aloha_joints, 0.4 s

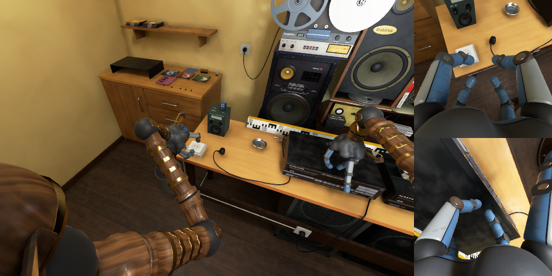R joints 29 73 -75 52 67 -91 -80, 885 -307 127, 0 0 -100, -19 98 0, 17, tips 0 -19 179, 142 0 161, 0 18 179, -142 0 161. L joints -32 35 71 122 6 -111 76, 700 366 198, 66 -24 -71, 23 -84 50, 62, tips 0 41 179, 40 0 178, 0 -40 179, -41 0 179. Torso joints 321. Camera 116 31 814, 69 29 -66, 39 -92 0
[-0.560, 0.619, 1.247, 2.131, 0.104, -1.938, 1.318, 0.32, 0.000, 0.041, 0.179, 0.040, 0.000, 0.178, 0.000, -0.040, 0.179, -0.041, 0.000, 0.179, 0.502, 1.281, -1.305, 0.901, 1.175, -1.585, -1.401, 0.09, 0.000, -0.019, 0.179, 0.142, 0.000, 0.161, 0.000, 0.018, 0.179, -0.142, 0.000, 0.161, 0.321]

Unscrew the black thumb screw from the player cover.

[-0.561, 0.619, 1.248, 2.130, 0.105, -1.937, 1.318, 0.32, 0.000, 0.042, 0.179, 0.041, 0.000, 0.178, 0.001, -0.041, 0.178, -0.041, 0.000, 0.179, 0.492, 1.254, -1.239, 0.898, 1.116, -1.613, -0.644, 0.09, 0.000, -0.019, 0.178, 0.147, 0.000, 0.157, 0.000, 0.018, 0.179, -0.147, 0.000, 0.157, 0.322]
